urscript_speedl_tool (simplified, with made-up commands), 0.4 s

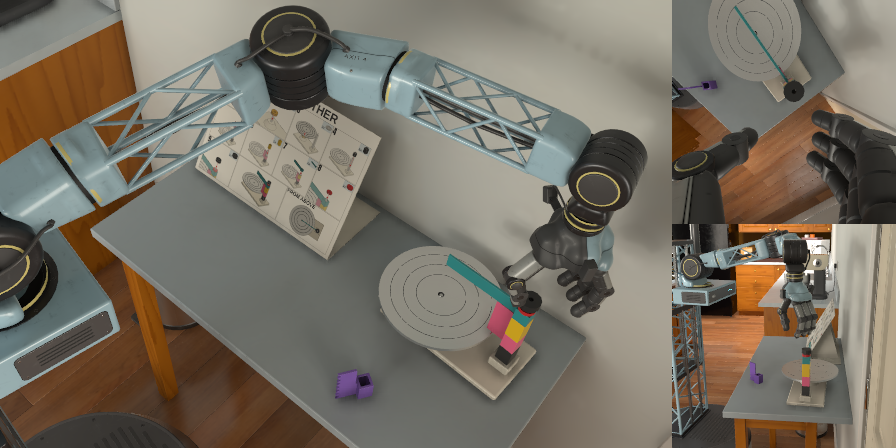R 387 902 652, 0 100 0, 99 0 14, 69, tips 0 -46 176, 30 43 178, 0 47 178, -30 43 178. Base. Camera 2026, 4 76 65, 100 -6 0

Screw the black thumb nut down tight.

speedl(in_tool([-0.067, -0.023, -0.066, 0.00, 0.00, 0.00]), a=5)
rq_move(121)
set_thumb([0.000, -0.003, 0.000])
set_index([0.000, 0.005, 0.000])
set_middle([0.000, -0.003, 0.000])
set_ring([0.000, 0.004, 0.000])
set_base([0.000, 0.000, 0.000])
